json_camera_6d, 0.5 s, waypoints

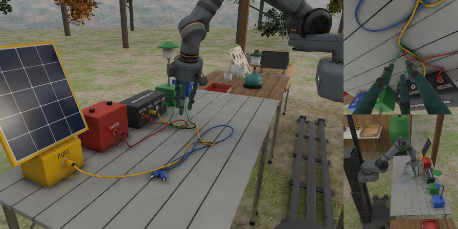R 43 -28 962, -7 80 60, -25 57 -79, 40. Base. Camera 1195, 0 -93 -36
{"arm": {"position": [0.043, -0.028, 0.962], "rotation": [0.967, 0.204, -0.156, -0.246, 0.566, -0.787], "gripper": 0.040}, "base": [0.000, 0.000, 0.000]}

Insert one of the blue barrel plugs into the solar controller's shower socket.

{"arm": {"position": [0.013, 0.027, 0.825], "rotation": [0.944, -0.048, 0.326, 0.309, 0.470, -0.827], "gripper": 0.040}, "base": [0.000, 0.000, 0.000]}
